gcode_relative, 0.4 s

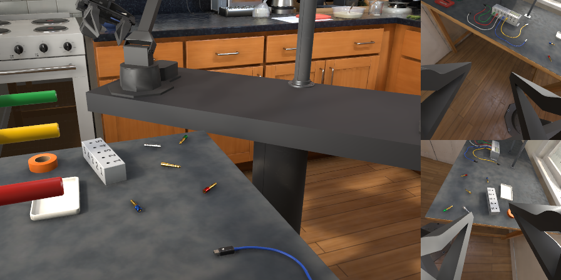R 339 -361 250, 66 50 -56, 75 -48 45, 55. L 368 467 272, 74 -23 -63, -37 -92 -10, 59. Camera 1178 315 433, -83 -39 -40, -43 90 0

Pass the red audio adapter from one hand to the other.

T1 G91 G1 X11.4 Y13.7 Z-5.9 A-3.1 B1.8 C7.1 S52.0
T2 G91 G1 X23.7 Y-42.0 Z5.9 A8.5 B1.2 C-13.7 S55.0
